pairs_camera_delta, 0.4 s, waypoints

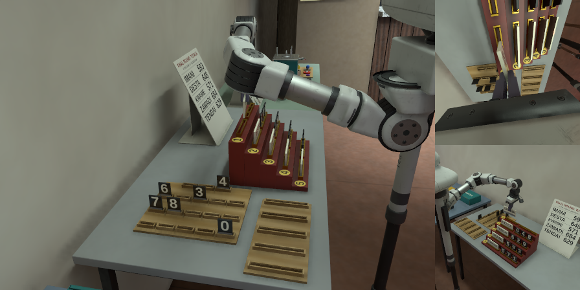R 90 -155 1216, 2 97 26, 99 2 -13, 5. Base. Camera 664, -4 -90 -43

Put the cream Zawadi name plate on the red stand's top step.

position x=-7 y=+30 z=+35 rotation rx=+0.7 ry=+5.6 rz=+2.7 grip=-5 | base forward=+0 left=+0 turn_left=+0.0
